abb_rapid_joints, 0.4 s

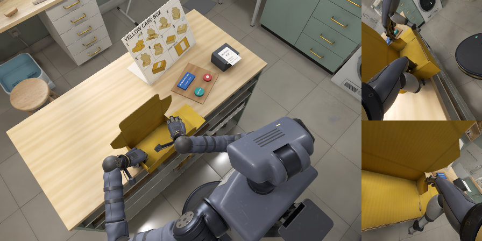R joints 23 -1 -54 110 -28 -113 66, 458 -4 923, 11 -5 -99, 89 -43 13, 96, tips 15 -27 114, 21 120 116, 5 121 116, -12 121 113, -28 117 92. L joints 28 45 -35 101 81 -78 -56, 456 201 883, 0 3 -100, -5 100 3, 3, tips 14 -42 122, 17 -60 124, 4 -60 124, -13 -60 121, -28 -60 109. Torso joints 748. Base. Camera 78 260 2025, 34 -28 -90, -66 -75 -1
T_ROB_R: MoveAbsJ [23.2,-1.2,-53.9,109.8,-27.7,-112.7,65.7], vmax, fine, tool0;
T_ROB_R: g_MoveTo 96.0;
T_ROB_R: Set_thumb [14.7,-27.0,114.4];
T_ROB_R: Set_index [20.8,119.9,115.5];
T_ROB_R: Set_middle [4.8,121.5,116.3];
T_ROB_R: Set_ring [-12.5,120.9,112.9];
T_ROB_R: Set_little [-28.4,117.2,92.2];
T_ROB_L: MoveAbsJ [28.3,45.3,-34.6,101.2,81.3,-78.5,-55.6], vmax, fine, tool0;
T_ROB_L: g_MoveTo 3.2;
T_ROB_L: Set_thumb [14.0,-41.8,121.6];
T_ROB_L: Set_index [17.0,-59.7,124.1];
T_ROB_L: Set_middle [3.7,-60.3,124.3];
T_ROB_L: Set_ring [-13.1,-60.4,120.8];
T_ROB_L: Set_little [-28.3,-59.9,109.4];
Set_torso [748.4];
Set_base [0.0,0.0,0.0];

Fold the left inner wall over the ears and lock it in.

T_ROB_R: MoveAbsJ [23.1,-1.5,-53.1,108.8,-26.5,-112.4,65.6], vmax, fine, tool0;
T_ROB_R: Set_thumb [14.6,-26.4,114.9];
T_ROB_R: Set_index [20.8,119.6,115.4];
T_ROB_R: Set_middle [3.7,112.4,119.4];
T_ROB_R: Set_ring [-12.3,120.5,113.2];
T_ROB_R: Set_little [-28.1,116.9,92.2];
T_ROB_L: MoveAbsJ [29.7,43.8,-37.9,100.5,75.6,-79.3,-52.8], vmax, fine, tool0;
T_ROB_L: g_MoveTo 0.0;
T_ROB_L: Set_thumb [19.0,-69.9,107.5];
T_ROB_L: Set_index [19.6,-39.4,115.4];
T_ROB_L: Set_middle [4.5,-49.2,119.2];
T_ROB_L: Set_ring [-12.5,-55.8,119.1];
T_ROB_L: Set_little [-28.4,-57.1,108.4];
